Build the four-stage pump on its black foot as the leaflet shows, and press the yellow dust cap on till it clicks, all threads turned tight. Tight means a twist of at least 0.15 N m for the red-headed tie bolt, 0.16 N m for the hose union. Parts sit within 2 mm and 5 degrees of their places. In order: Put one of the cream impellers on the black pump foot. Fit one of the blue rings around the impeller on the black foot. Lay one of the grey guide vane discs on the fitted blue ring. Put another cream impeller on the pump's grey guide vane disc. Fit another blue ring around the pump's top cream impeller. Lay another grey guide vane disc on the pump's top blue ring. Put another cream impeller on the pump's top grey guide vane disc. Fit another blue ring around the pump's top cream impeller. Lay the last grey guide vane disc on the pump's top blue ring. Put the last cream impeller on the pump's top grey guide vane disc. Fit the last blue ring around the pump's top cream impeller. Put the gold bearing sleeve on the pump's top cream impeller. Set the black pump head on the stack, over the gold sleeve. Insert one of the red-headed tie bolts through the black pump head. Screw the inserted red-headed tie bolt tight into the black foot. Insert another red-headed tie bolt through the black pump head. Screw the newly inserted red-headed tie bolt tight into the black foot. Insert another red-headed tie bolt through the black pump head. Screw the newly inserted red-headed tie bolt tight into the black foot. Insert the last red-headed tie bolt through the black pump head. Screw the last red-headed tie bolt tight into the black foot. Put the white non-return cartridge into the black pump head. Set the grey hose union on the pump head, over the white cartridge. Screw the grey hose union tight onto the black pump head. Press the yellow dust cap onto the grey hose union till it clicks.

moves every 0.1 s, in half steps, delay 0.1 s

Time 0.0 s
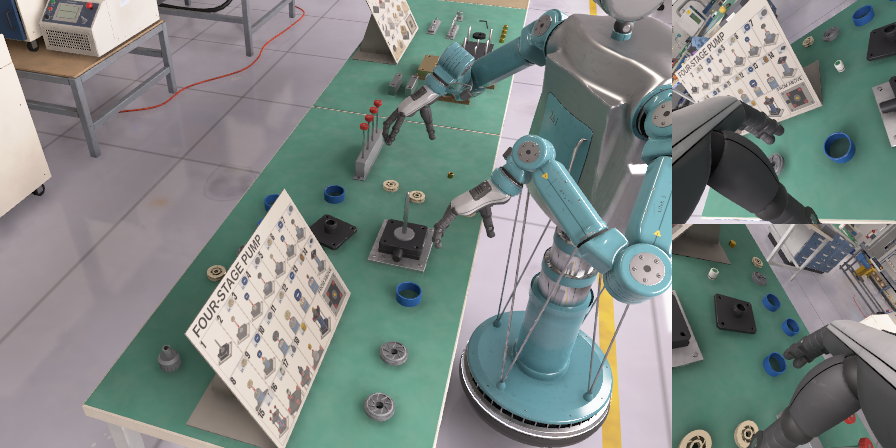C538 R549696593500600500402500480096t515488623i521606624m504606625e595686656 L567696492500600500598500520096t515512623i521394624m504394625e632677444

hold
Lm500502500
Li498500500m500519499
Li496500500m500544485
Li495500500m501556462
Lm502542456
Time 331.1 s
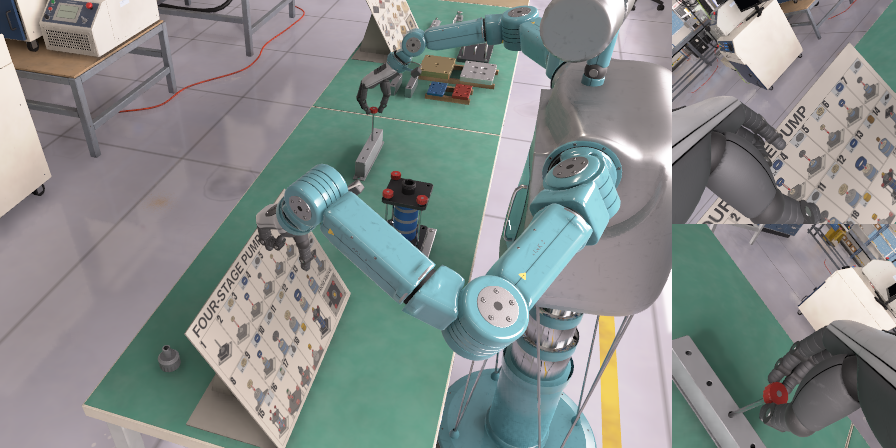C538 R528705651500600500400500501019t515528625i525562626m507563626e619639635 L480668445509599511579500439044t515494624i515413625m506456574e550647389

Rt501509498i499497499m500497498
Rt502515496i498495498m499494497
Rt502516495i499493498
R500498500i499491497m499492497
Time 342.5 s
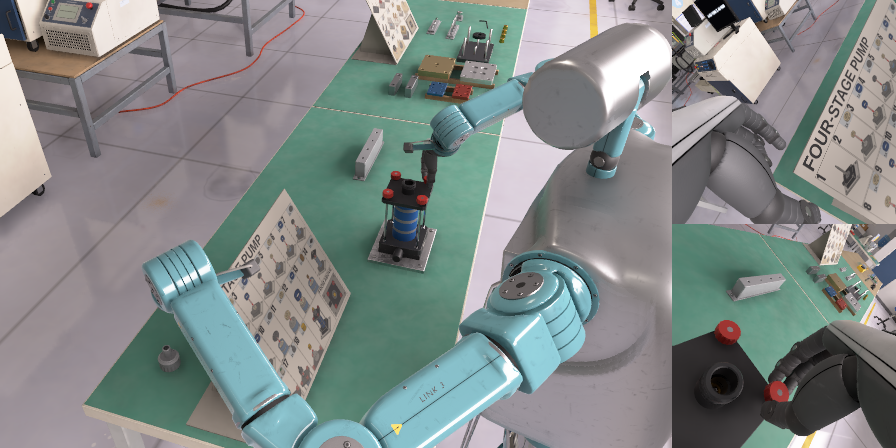C538 R556698548499600499524501597016t515531624i524563625m506562625e615639555 L447668407511599508562500421044t515494624i515413625m506456574e501647334

R499502497501592498500e421454484
R501502498501546498500
R501502498
hold
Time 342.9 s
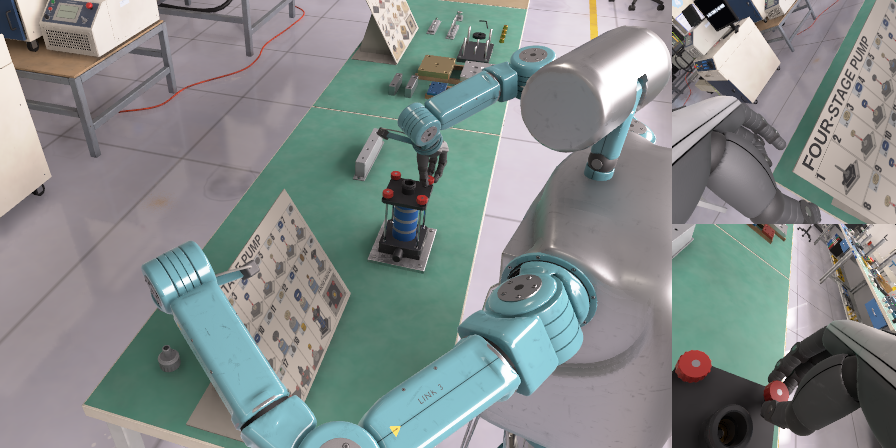C538 R556698548499600500562500579016t515531624i524563626m506562625e605633553 L447668407511599508561500421044t515494624i515413625m506456574e501647334

hold
Rt501508497i499494498m500496498e495492497
Rt500499500i500499500m500499500
R501500498500502500500i500501500m500501500
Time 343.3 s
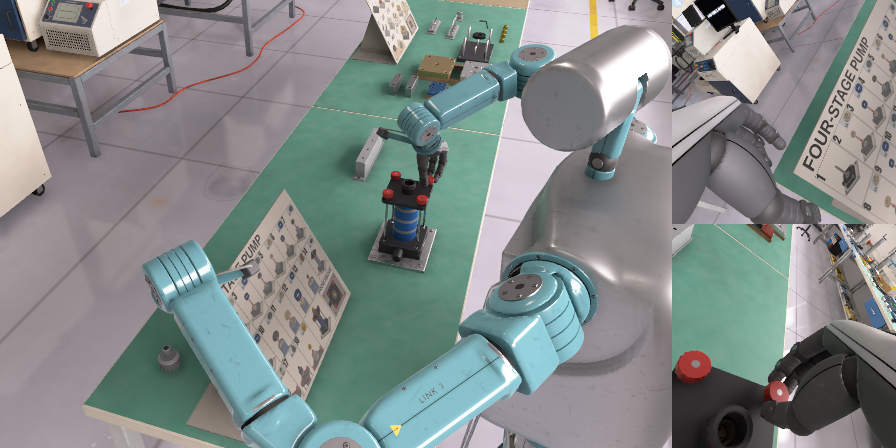C538 R556698548500600500562500579017t515530624i524563626m506563625e605632553 L447668407511599508562500421044t515494624i515413625m506456574e501647334

R501498498500494500500t500499500i500502500m500502500
R500492500500452500500t500498500i500502500m500502500
R500488500500406500500t500497500i499502500m500503500e562480512
R502488501500386500500t500495500i499505499m500506499e587480514
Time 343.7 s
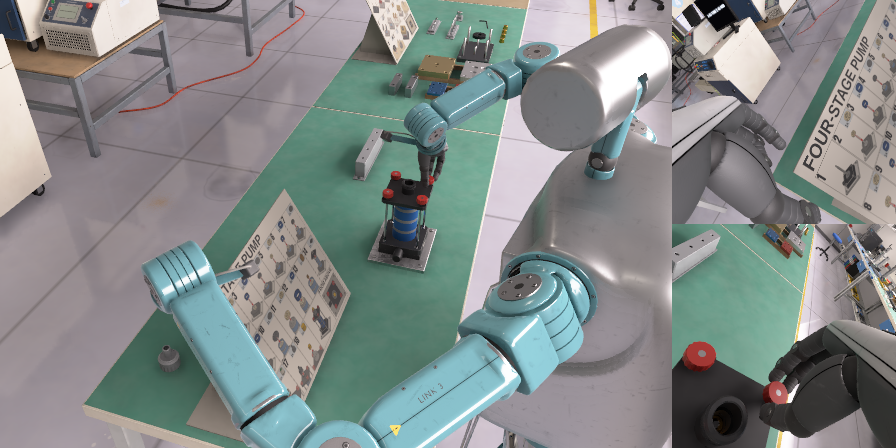C538 R556696548500600500531500595023t515528624i524566626m506565626e611630554 L447668407511599508561500421044t515494624i515413625m506456574e501646334

R502490501500382500500t500497500i500504499e609494511
R502498501498382499500t500498500m500503500e622510504
R502498501500384500500
R503500499499388502500
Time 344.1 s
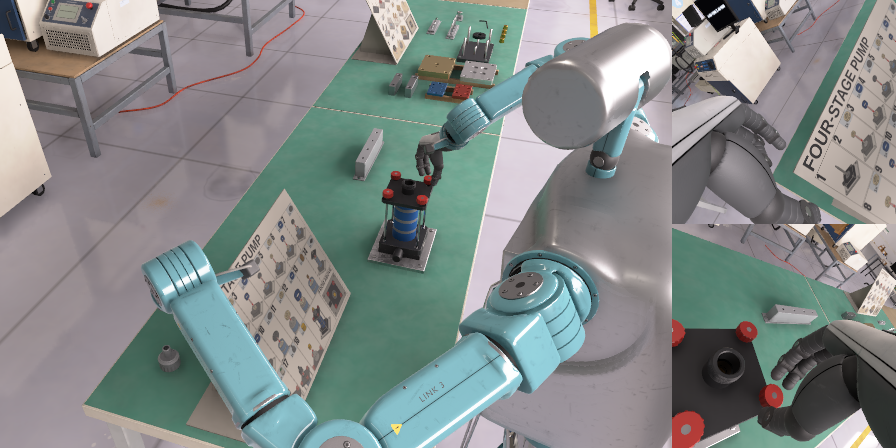C538 R556695548501600500447501585030t515525624i524570625m506570625e635631555 L447668407511599508561500421044t515494624i515413625m506456574e501647334

R502498501499394502500m500499500
R502498505499404502500
R503500504497416501500
R503500504497422501500
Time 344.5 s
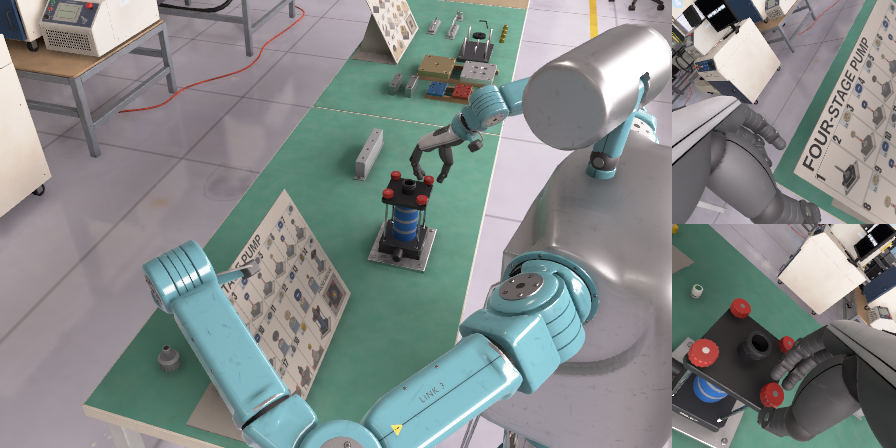C538 R557695548501600500404501528030t515525624i524570625m506569625e651634552 L447668407511599508562500421044t515494624i515413625m506456574e501647334

R500500504499422502500
R500500504499422502500
R498500504499420502500e471488512
R498500504500414500500
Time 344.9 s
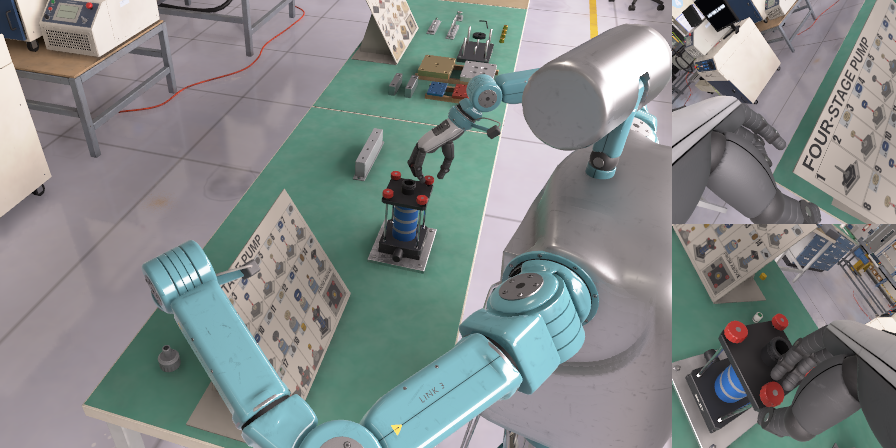C538 R557695549501600500404500471030t515525624i524570625m506569625e649634552 L447668407511599508562500421044t515494624i515413625m506456574e501647334

R496498503500408500500e438500515
R496500498500400500500
R496500498500390500500
R495500497500384500500
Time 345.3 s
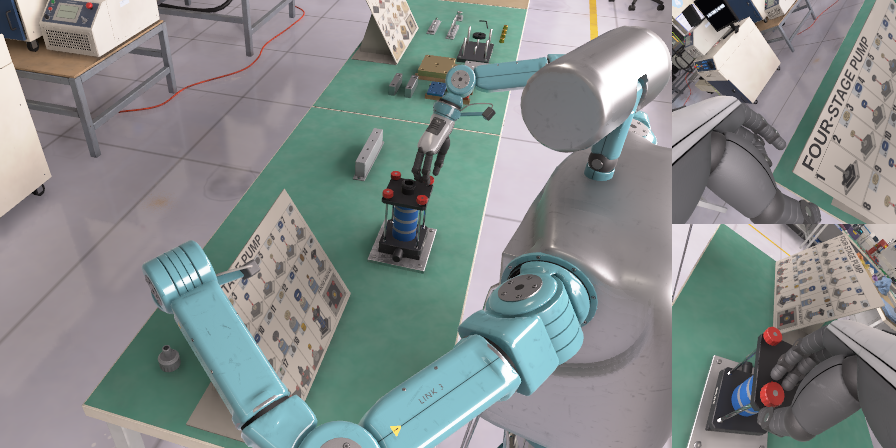C538 R556695549500600500449500414030t515525624i524570625m506569625e633634556 L447668407511599508562500421044t515494624i515413625m506456574e501647334

R496504495500382500500i500499500
R497508496500380500500e390498490
R499514497501380498500e392488482
R500514500501400498500
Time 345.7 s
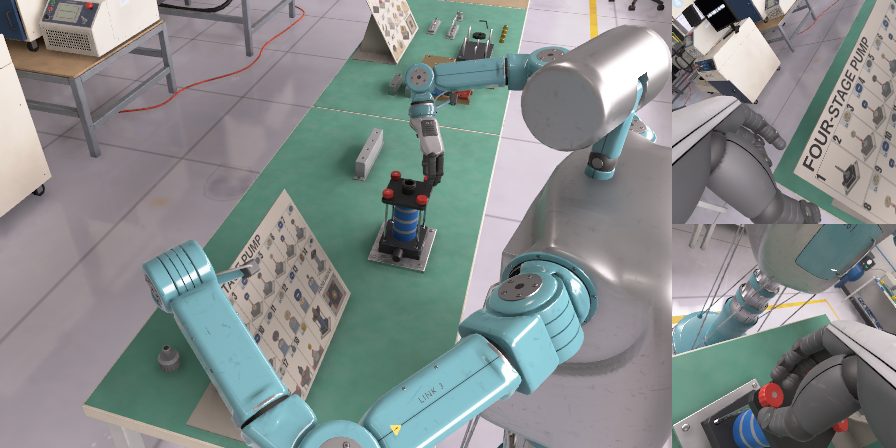C538 R555697548499600499534499406029t515525624i524569625m506569625e610633554 L447668407511599508562500421044t515494624i515413625m506456574e501647334

R500508500501444498500
hold
R502500501503498499500
hold
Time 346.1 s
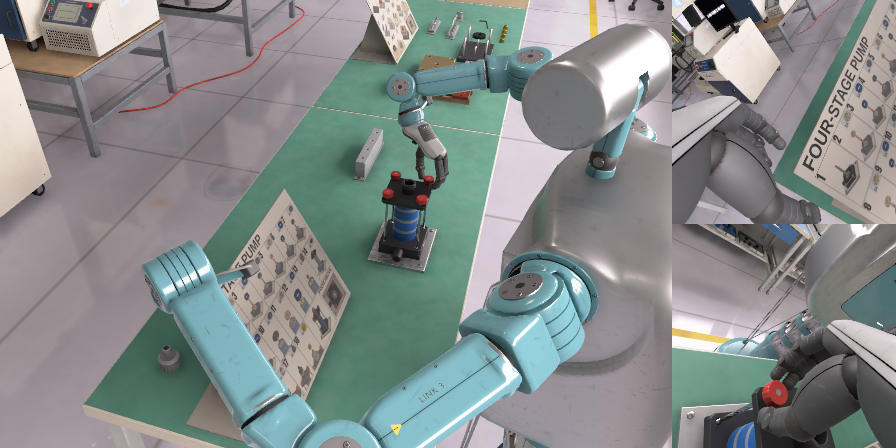C538 R555698548500600499556499417029t515525624i524569625m506569625e604634553 L447668407511599508561500421044t515494624i515413625m506456574e501647334

Rt500504500i500497500m500496500
Ri500496500m500495500
Rt500504500i500496500m500495500
Rt500504500i500496500m500495500
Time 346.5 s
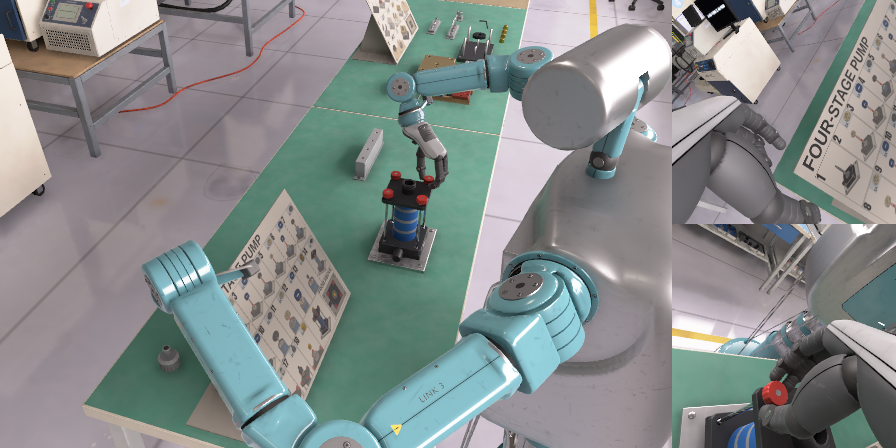C538 R555698548500600500556500417022t515528624i524565625m506565625e604634553 L447668407511599508562500421044t515494624i515413625m506456574e501647334

Rt500499500i500496500m500496500
Rt500501500i499500500m500499500
R500500500500502500500t501509498i499498499m500497498
Rt502516495i499495498m500495497
R499500502500518500500t502518495i499493498m500493497
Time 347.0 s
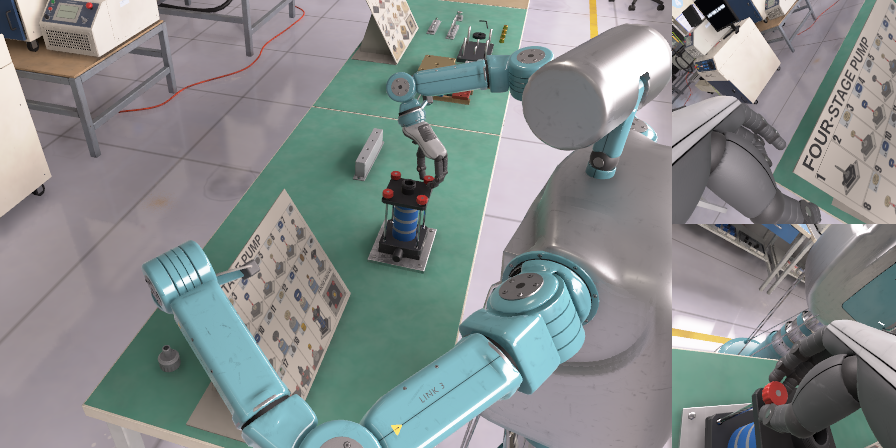C538 R555697548500600500555500416019t515529624i523564625m506562625e604634553 L447668407511599508562500421044t515494624i515413625m506456574e501647334

R500500500500562500500t502518495i499491498m500492497
R502500501500600500500t502516495e579502516
R504500502500614500500
R502500501500618500500t502517495e608496509
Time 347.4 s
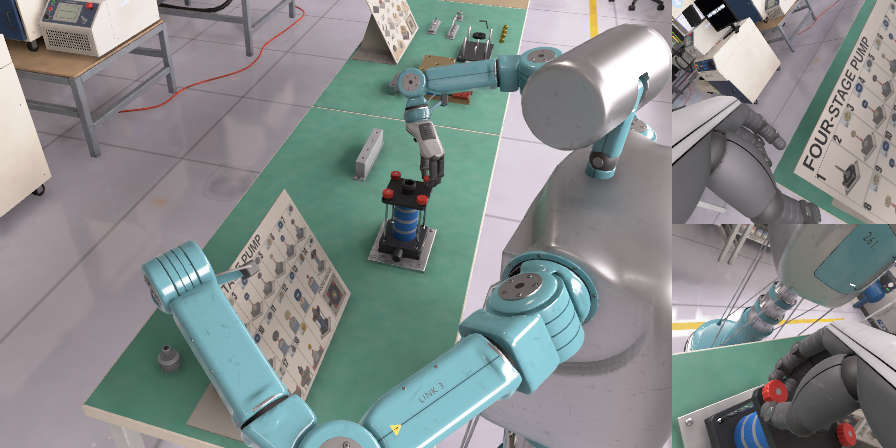C538 R555698548500600500507500400016t514531624i524563625m506561625e618634556 L447668407511599508561500421044t515494624i515413625m506456574e501647334

R503500499500620500500
R504500500499616502500
R503500499499606502500
R503500499500598500500
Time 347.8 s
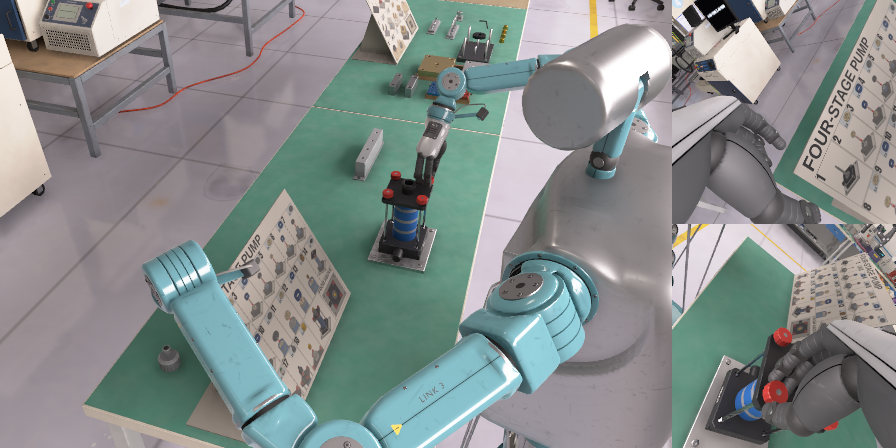C538 R556698549501600500428501430016t514531624i524563625m506562625e640634554 L447668407511599508561500421044t515494624i515413625m506456574e501647334

R503500499500588500500
R504500497499580502500
R502500496500576500500
R502502496500576500500
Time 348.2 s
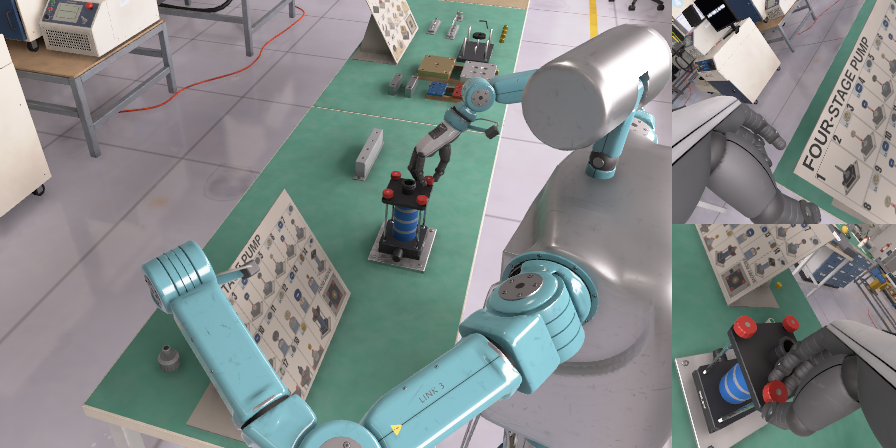C538 R556698549501600500401500487016t514531624i524563625m506562625e650635552 L447668407511599508562500421044t515494624i515413625m506456574e501647334

R502502496502576501500t505516495
R502500496502576501500
R500500496500584500500e467490512
R499500497500594500500
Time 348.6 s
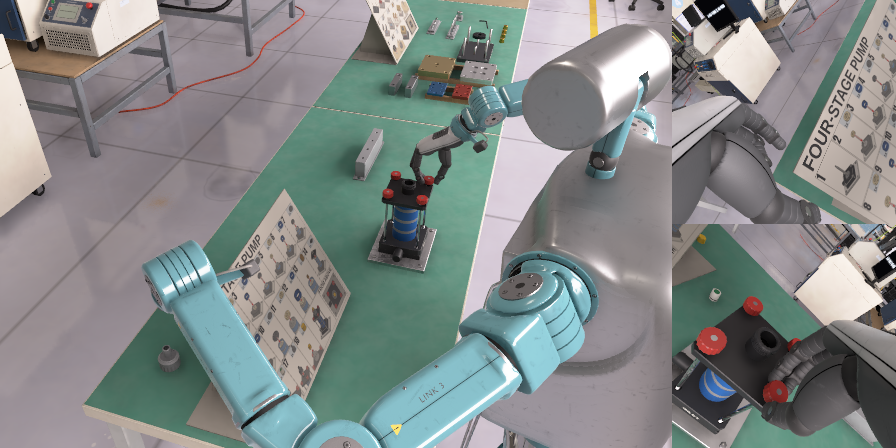C538 R556698548500600499409500543016t514531624i524563625m506562625e648635552 L447668407511599508562500421044t515494624i515413625m506456574e501647334

R499500497501604498500
R497500496501612498500
R497500496503616499500e369488509
R497500496503618499500
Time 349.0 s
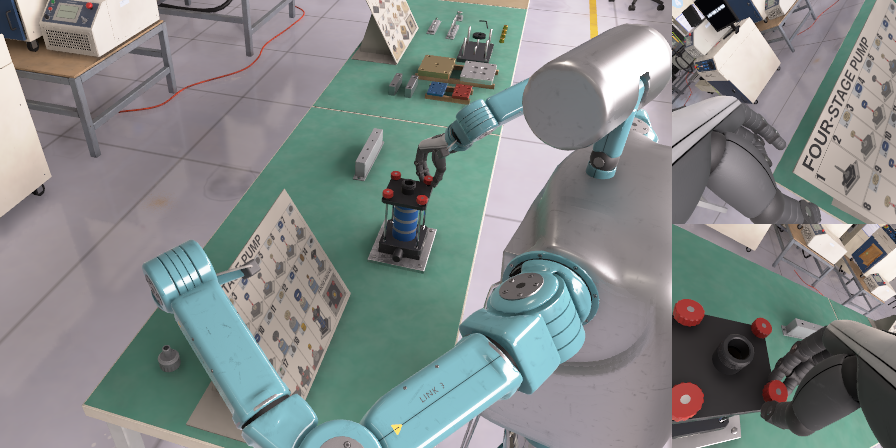C538 R556698548500600499466501594016t515531624i524563625m506562625e626633556 L447668407511599508562500421044t515494624i515413625m506456574e501647334

R496500498501618498500e382500488
R496502498499618497500e393484481
R496500498501600498500e414468478
R496498498502556496500
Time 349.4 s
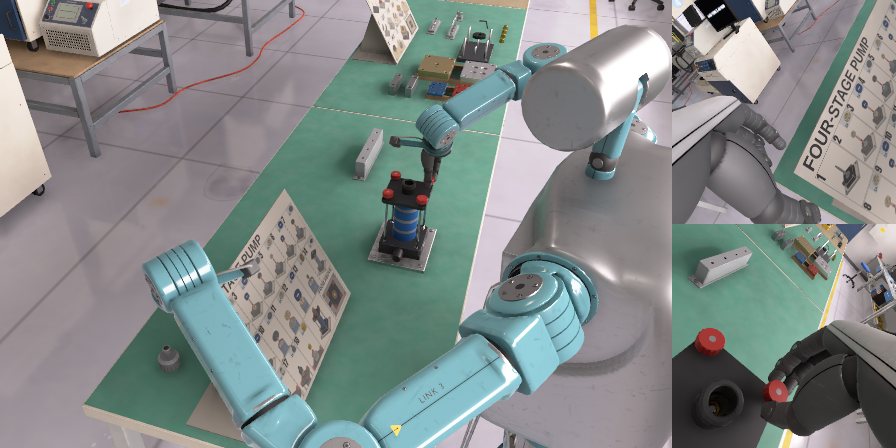C538 R556698548499600499549501587016t515531624i524563625m506561625e605629553 L447668407511599508562500421044t515494624i515413625m506456574e501647334

R498500499
hold
hold
hold
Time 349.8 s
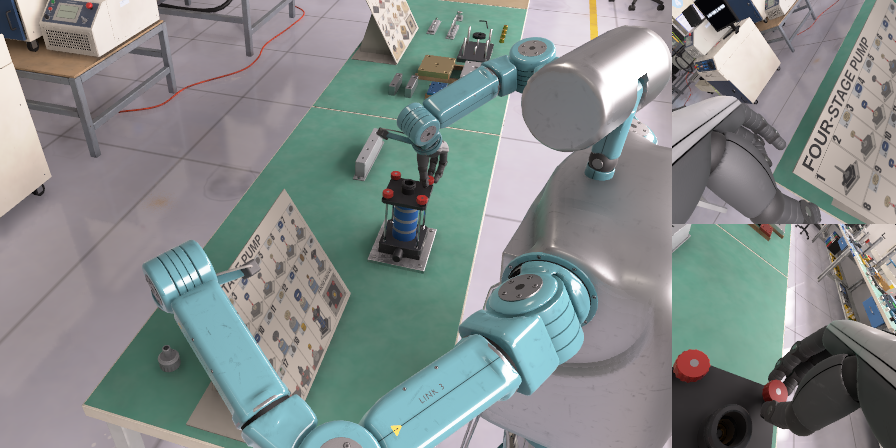C538 R556698548500600500562500578016t515531624i524563625m506562625e604629552 L447668407511599508562500421044t515494624i515413625m506456574e501647334

Rt503514496i499492497m499494498
Rt501506498i499497499m500498499
R498498499t500499500i500501500m500501500
R500496500500492500500
R499492502499452502500t500498500i500501500m500501500e527484505
R499488502499408502500t500498500i500502500m500502500e562478512
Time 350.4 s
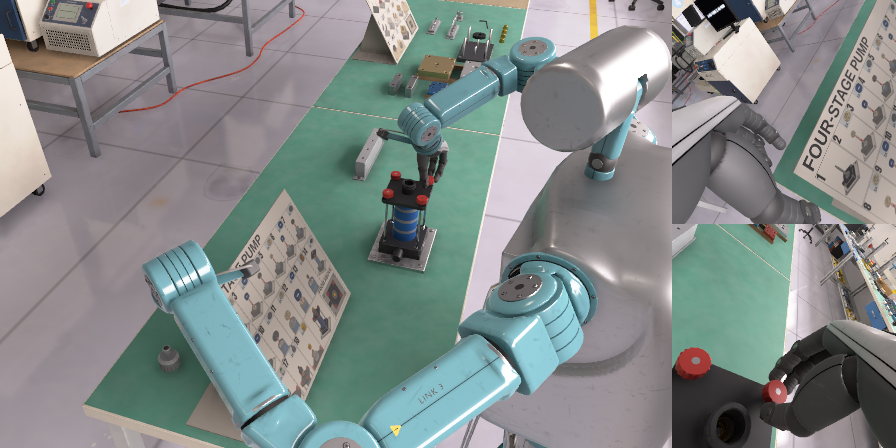C538 R556697548500600499550500587021t515529624i524565626m506564625e606627553 L447668407511599508562500421044t515494624i515413625m506456574e501647334

R502488501500386500500t500495500i500504500m500505500e588484516
R503492499500382500500t500496500m500505499e607498515
R502498501500382500500m500504500e624514508
R502498501499384502500
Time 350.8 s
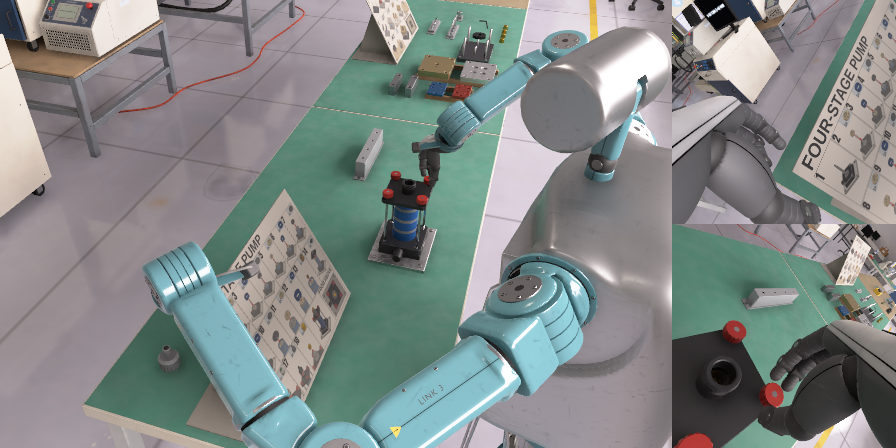C538 R556695548501600500466501594029t515525624i524569626m506569625e628626555 L447668407511599508562500421044t515494624i515413625m506456574e501647334

R504500500499390502500
R502500501499398502500
R501500503499408502500
R503500504499418502500
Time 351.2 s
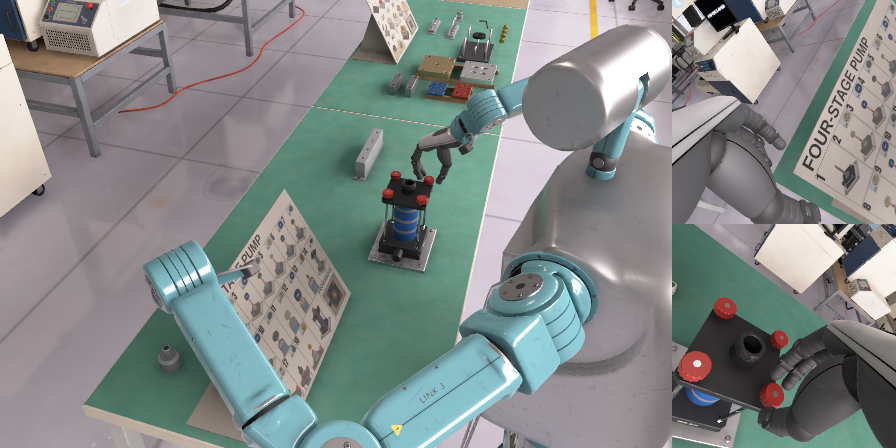C538 R556695548501600500410501544030t515525624i524569626m506570625e648633552 L447668407511599508561500421044t515494624i515413625m506456574e501647334

R503500504497422501500
R503500504498424499500
R500500504500424500500
R498500504500424500500
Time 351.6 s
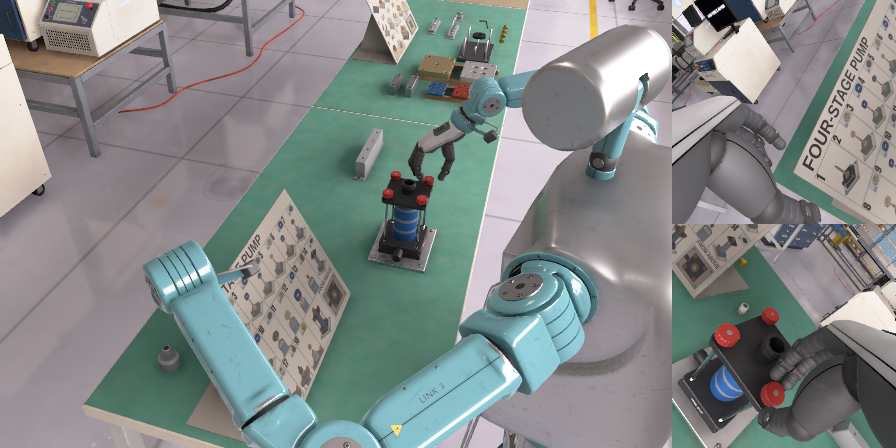C538 R557695548501600500401501488030t515525624i524569626m506570625e650634552 L447668407511599508562500421044t515494624i515413625m506456574e501647334

R498500504499420502500
R496500503499410502500e447510515 Le499500502
R497500501500402500500
R496502498500394500500
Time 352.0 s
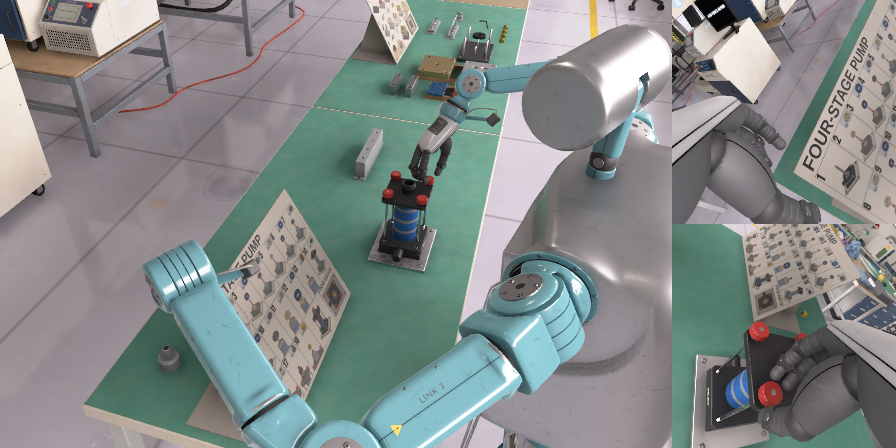C538 R556695549501600500428500431030t515525624i524569626m506570625e639635555 L447668407511599508561500421044t515494624i515413625m506456574e501647334

R495500497500386500500
R496502495500382500500
R497506496500380500500e391500493
R499510497503380499500e395492486
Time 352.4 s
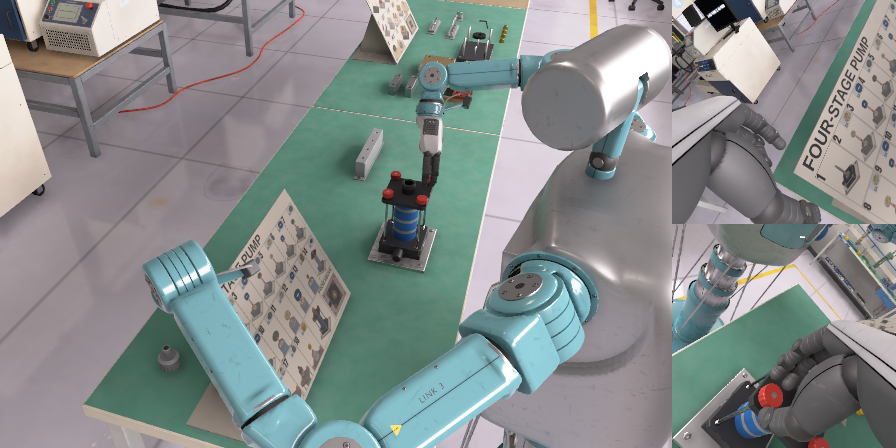C538 R555696548499600499506499400030t515525624i524569626m506570625e617636555 L447668407511599508562500421044t515494624i515413625m506456574e501647334

R498512499503390499500e408490482
R499508502503430499500
hold
R503500504503496499500
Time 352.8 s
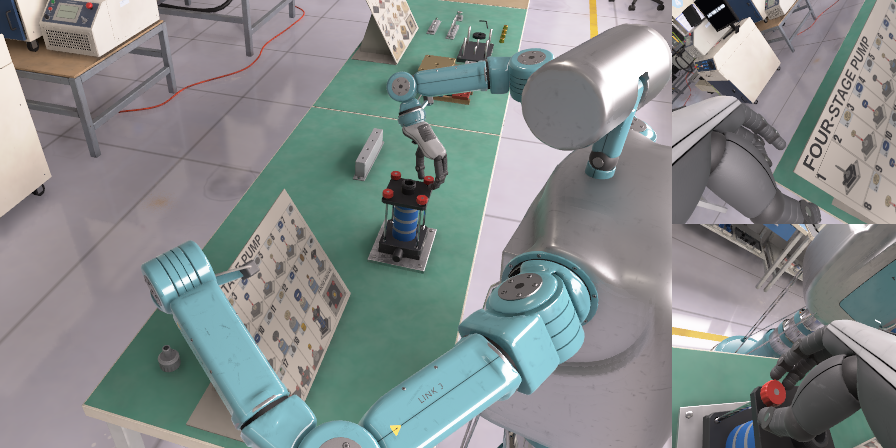C538 R555698548499600499555500417030t515525624i524569626m506570625e605635553 L447668407511599508561500421044t515494624i515413625m506456574e501647334

R502500501
R500500500501500498500t500503500i500496500m500497500
Rt500505500i500494500m500495500
Ri500494500m500495500
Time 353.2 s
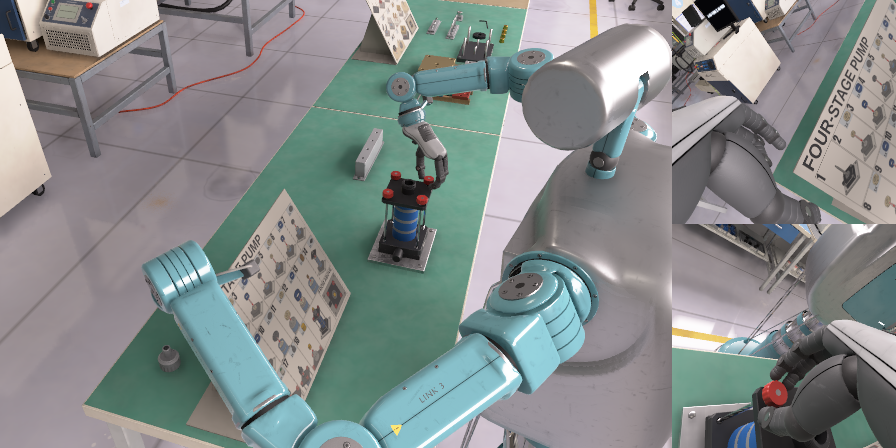C538 R555698548500600500556500417025t515527624i524566626m506567625e604635553 L447668407511599508562500421044t515494624i515413625m506456574e501647334

Rt500504500i500494500m500495500
Rt500501500i499498500m500495500
Rt501505499i499496499m500498499
Rt501511497i498494498m500497498
R500502500500502500500t502513496i499493497m500497497
R500500500500510500500t501511497m500496498
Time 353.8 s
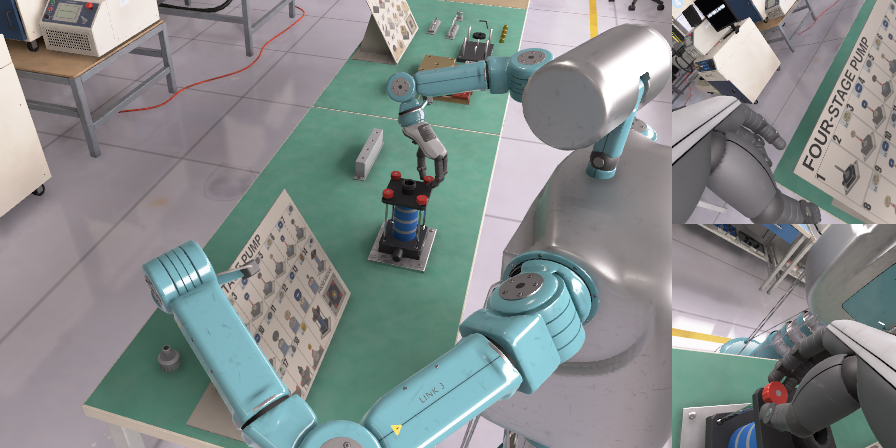C538 R555698548500600500555500417018t515530624i524563626m506563625e605635553 L447668407511599508562500421044t515494624i515413625m506456574e501647334

R500500500500548500500t502512497i499492498m500495499
R500500500500590500500
R502500501500612500500e591498516
R502500501500618500500t502513496
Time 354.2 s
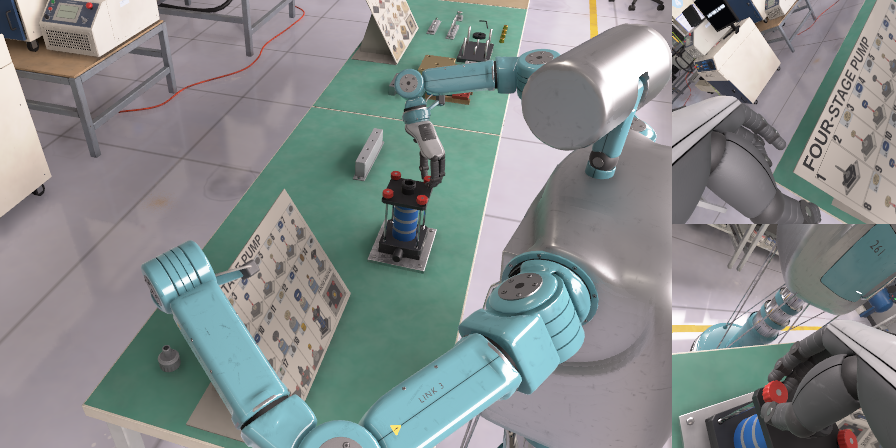C538 R555698548500600500513500401017t514530624i524563626m506562625e617635555 L447668407511599508561500421044t515494624i515413625m506456574e501647334

R502500501500618500500t502515496i498491498m500494498
R502500501499616502500t503517495i498490497m500493497
R502500501499608502500e596496489
R503502499502600501500m499493497
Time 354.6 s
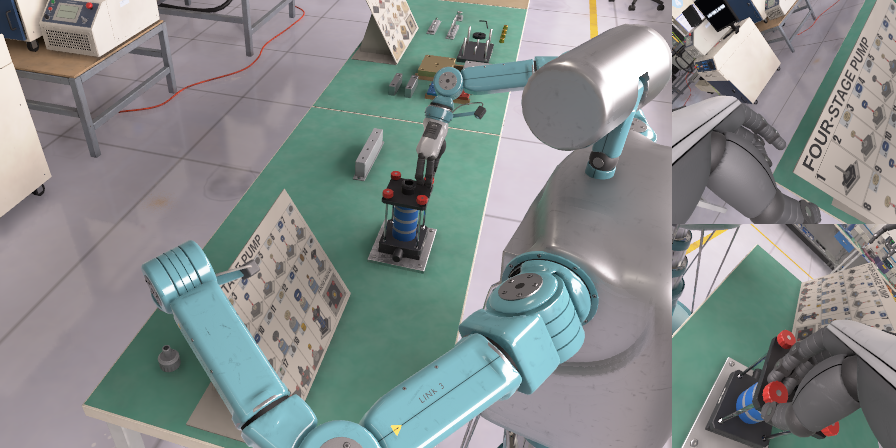C538 R556698548501600500433500426017t514531624i524562626m507562625e639635555 L447668407511599508561500421044t515494624i515413625m506456574e501647334

R503502499502592501500
R503502499500584500500
R503502499500578500500
R503502499500576500500
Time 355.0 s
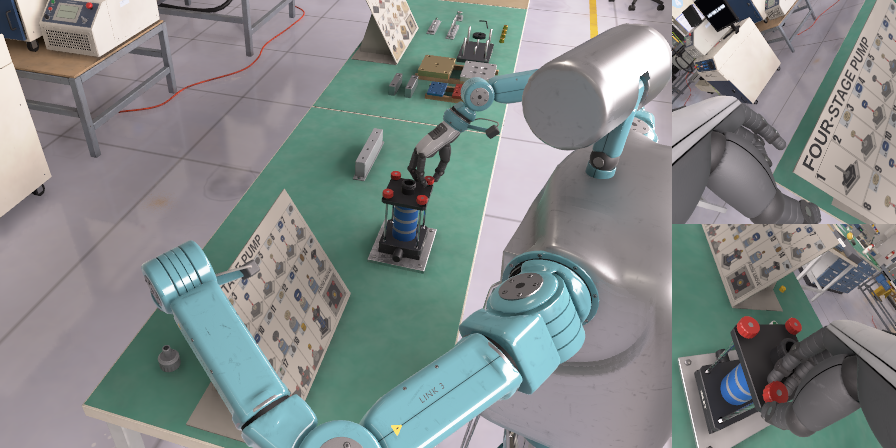C538 R556698548501600500401501483016t514531624i524562626m506562625e650635552 L447668407511599508562500421044t515494624i515413625m506456574e501647334

R501502498500576500500
R501502498502578501500
R501500498503584499500
R501500498501592498500
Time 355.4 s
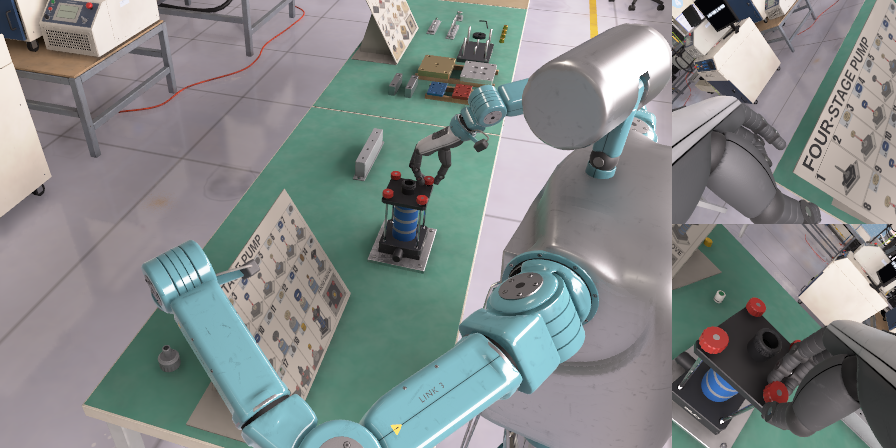C538 R556698548500600499408500540016t514531624i524563626m506562625e648636552 L447668407511599508561500421044t515494624i515413625m506456574e501647334

R501502498501600498500e420490519
R499502497503610499500
R499500497503616499500
R499500497501618498500e377500502
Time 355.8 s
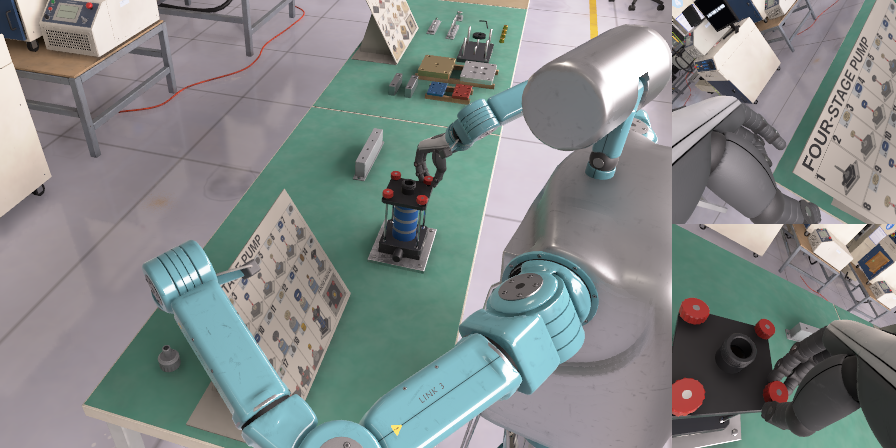C538 R556698548499600499462501592016t514531624i524563626m506562625e628635556 L447668407511599508562500421044t515494624i515413625m506456574e501647334

R499500497502618496500e380500492
R499502497502618496500e391480484
R497502496502608496500e407460479
R499500497502566496500
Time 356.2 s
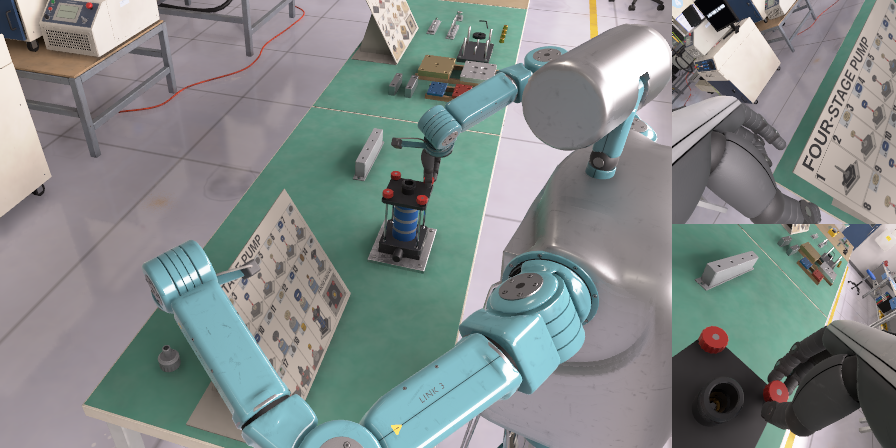C538 R556698548499600499546501589016t514531624i524563626m506562625e606630553 L447668407511599508562500421044t515494624i515413625m506456574e501647334

Ri498489496
hold
hold
R498500499500500500500t502512497i498492498m500496499
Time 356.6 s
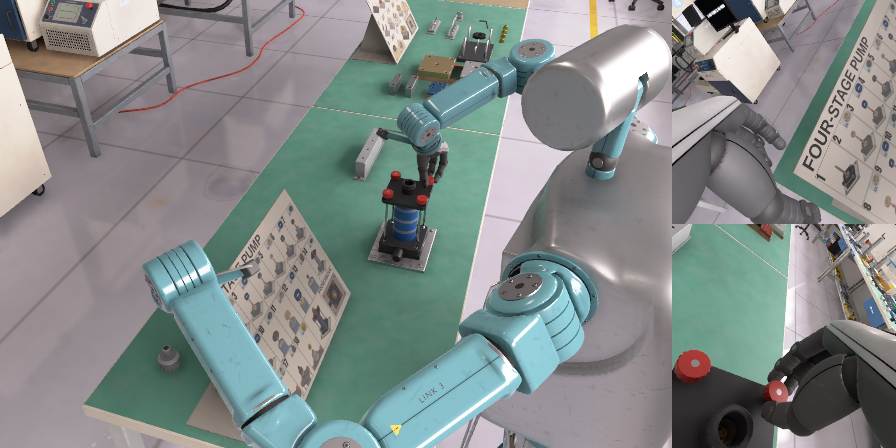C538 R556698548500600500562500579016t515531624i525563626m506562625e604630552 L447668407511599508561500421044t515494624i515413625m506456574e501647334

Rt500503499i499498499m500499499
R500498500t500499500i500501500m500501500e495490497
R500496500500492500500t500498500i500501500m500501500e497478496
R500492500500452500500t500498500i500501500m500502500e521472502
R500488500500408500500t500498500i500502500m500502500e557476512
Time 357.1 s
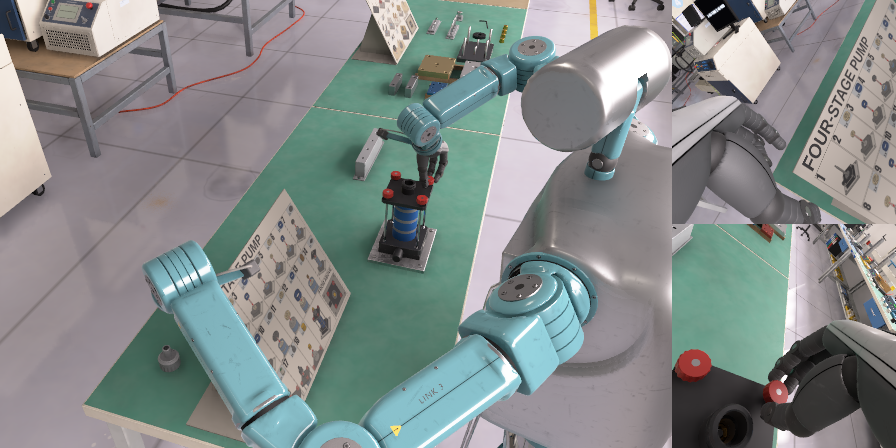C538 R555697548500600500557500582020t515529624i525565626m506564625e605626552 L447668407511599508562500421044t515494624i515413625m506456574e501647334

R503490499500386500500t500495500i500505500m500504500e593494517
R502492501499382502500t500496500m500504500e613508516
R501494503499382502500m501503500e627516507
R502500501500384500500t501499500i499500499
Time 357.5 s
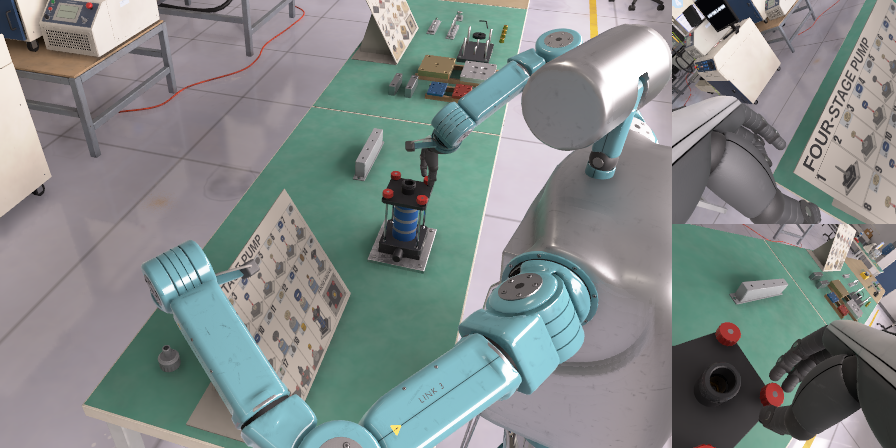C538 R556695548500600499477501597029t514525624i525570626m506569625e628626555 L447668407511599508561500421044t515494624i515413625m506456574e501647334

R502500501500390500500
R502500501499398502500
R503500504499408502500
R503500504499416502500
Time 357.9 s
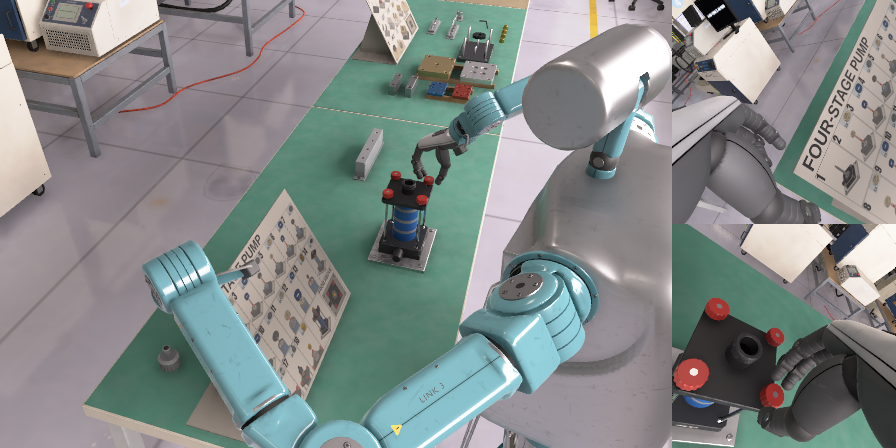C538 R556695548501600500414501551029t515525624i524569625m507569625e648632552 L447668407511599508561500421044t515494624i515413625m506456574e501647334

R503500504499422502500
R502500505499424502500
R500500504500424500500
R498500504500424500500
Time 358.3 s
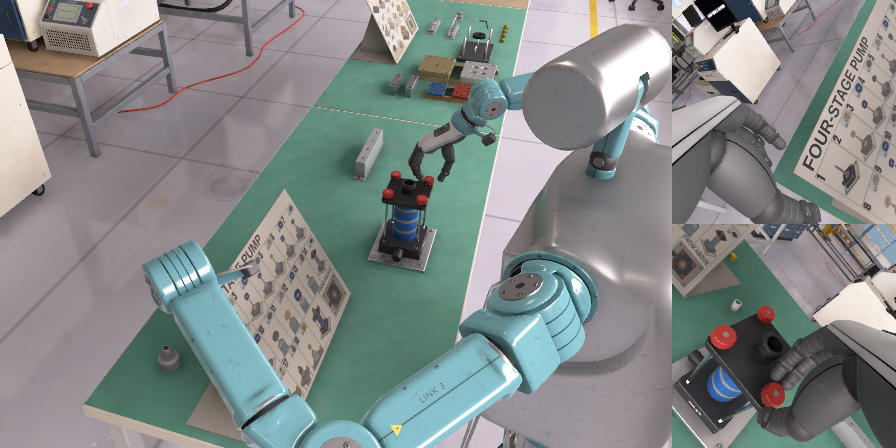C538 R557695548500600500400500496029t515525624i524569625m507569625e651633551 L447668407511599508562500421044t515494624i515413625m506456574e501647334

R498500504500420500500e460500511
R496498503500412500500
R497500501500406500500e432508514
R496500498500396500500
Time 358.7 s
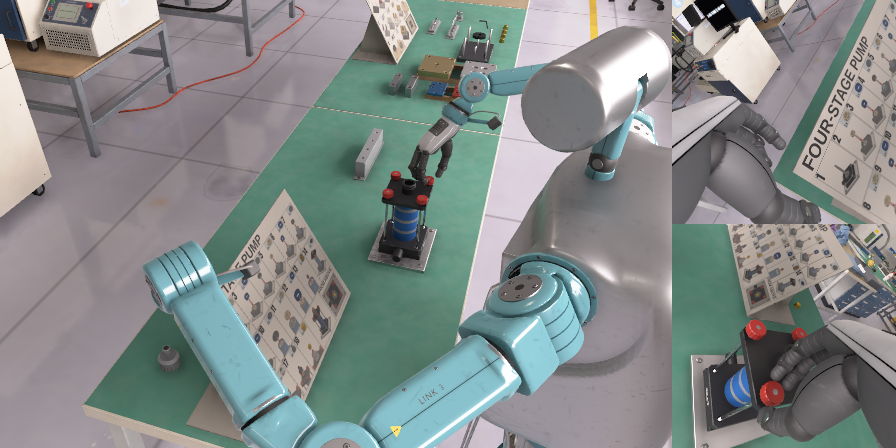C538 R556695549500600501421501438029t515525624i524569625m507569625e640634554 L447668407511599508561500421044t515494624i515413625m506456574e501647334

R497502496498388499500
R495502497500382500500e388498503
R495506497500382500500
R497510496503382499500e392494487
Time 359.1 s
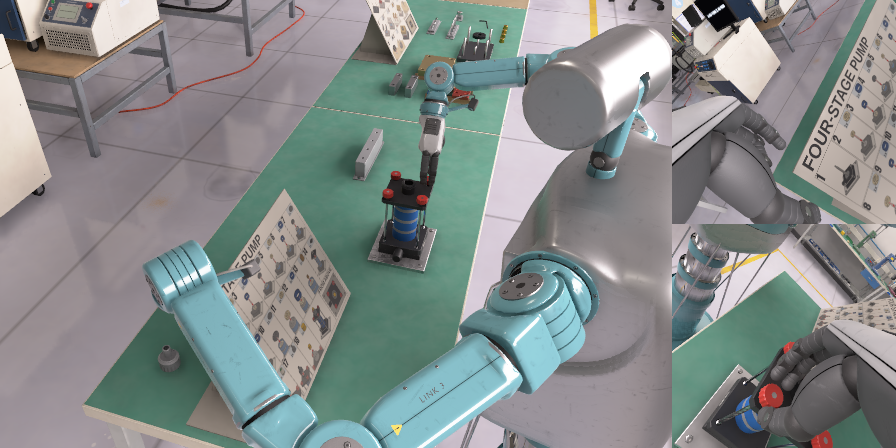C538 R555696549499600500493499400029t515525624i524569625m507569625e617635555 L447668407511599508562500421044t515494624i515413625m506456574e501647334

R501514498503386499500e408494482
R500508500503426499500e439494487
R499504502501472498500
R503500504503494499500
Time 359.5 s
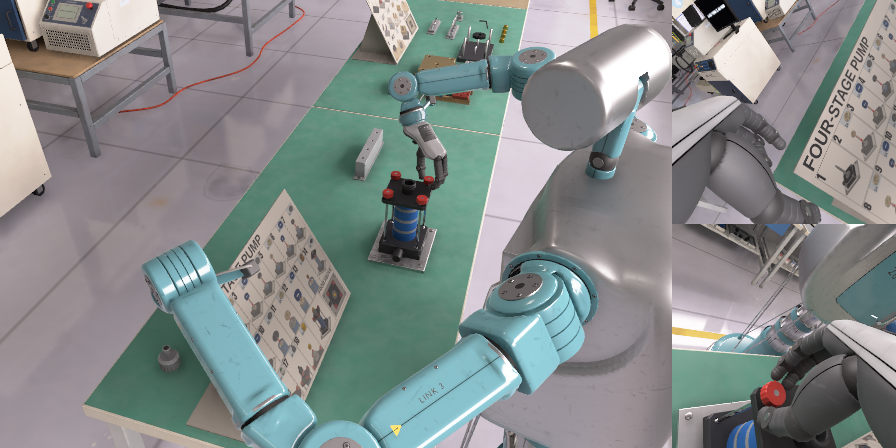C538 R555698548500600499555499416029t515525624i524569625m507569625e604634553 L447668407511599508562500421044t515494624i515413625m506456574e501647334

hold
hold
Rt500501500i500499500m500498500
Rt500504500i500496500m500495500
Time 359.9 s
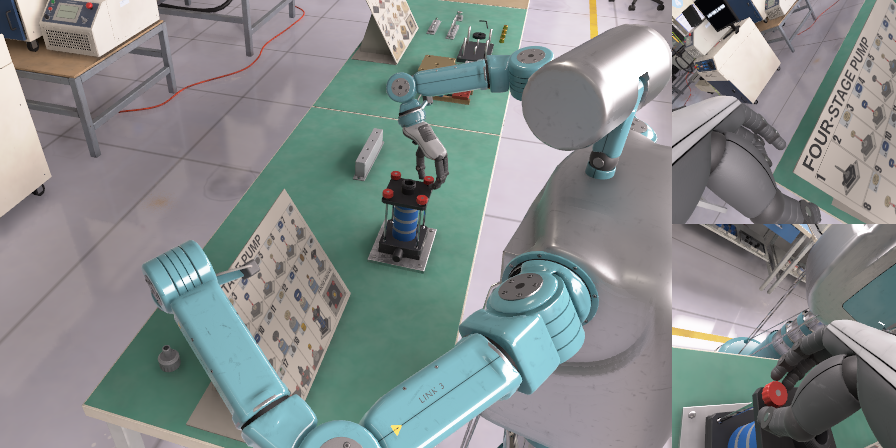C538 R555698548500600500556500417029t515525624i524569625m507569625e604633553 L447668407511599508562500421044t515494624i515413625m506456574e501647334

hold
Rt500504500i500496500m500495500
Rt500503500i500496500m500496500
R500500500500502500500t500498500i500496500
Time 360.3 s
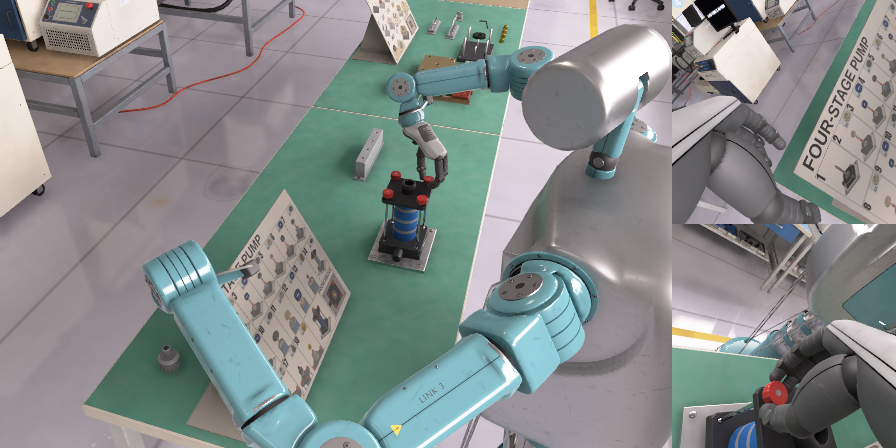C538 R555698548500600500556500417020t515528624i524564625m507563625e604633553 L447668407511599508562500421044t515494624i515413625m506456574e501647334

Rt500499500i500501500m500499500
R500500500500508500500t500507498i500499499m500497498
R499502502500548500500t501514496i499495498m499494497
R499502502500592500500t501515496i499493498m499493497e567500514
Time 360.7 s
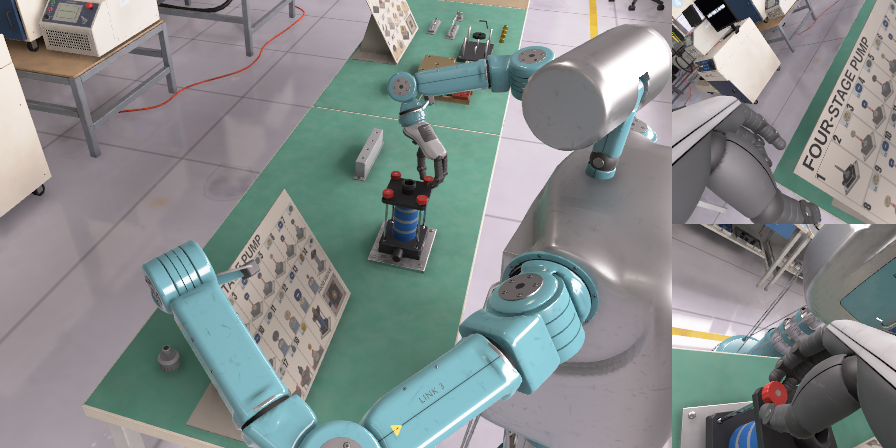C538 R555698548500600500542500409018t515530624i524564625m506562625e607634554 L447668407511599508562500421044t515494624i515413625m506456574e501647334

R502500501500612500500t501514496
R502500501500616500500t502515496i499492498m500493497
R502500501500618500500
R503500499499618502500t503516495m500492497e613496495
